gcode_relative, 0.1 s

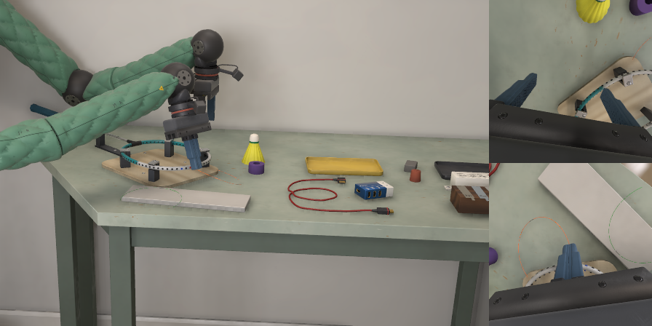R 875 23 860, 28 -19 -94, -55 -83 0, 0. L 842 279 903, 0 0 -100, 0 -100 0, 110. Camera 1249 -1552 1388, -15 94 -31, 99 17 3

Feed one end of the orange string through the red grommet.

T1 G91 G1 X-2.7 Y1.7 Z-0.3 A0.0 B0.1 C-1.0 S4.0
